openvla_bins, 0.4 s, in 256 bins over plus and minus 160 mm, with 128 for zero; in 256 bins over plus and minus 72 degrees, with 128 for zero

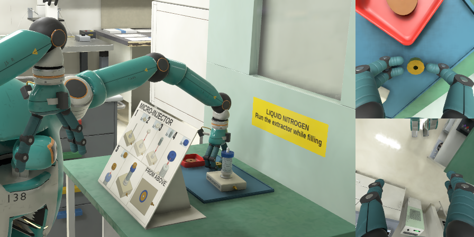R -251 72 1131, -3 97 26, 60 -19 78, 126, tips 0 -75 146, 12 74 147, -12 74 147. L 140 173 2029, -4 97 25, 53 -20 83, 41, tips 0 29 130, 12 -28 131, -12 -29 131. Base. Camera 696, 3 -97 -26

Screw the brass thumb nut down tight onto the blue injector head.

128 128 128 128 128 128 255 128 128 128 128 128 128 128 128 128 128 128 128 128 128 128 58 128 124 128 128 134 128 128 134 128 128 128 128
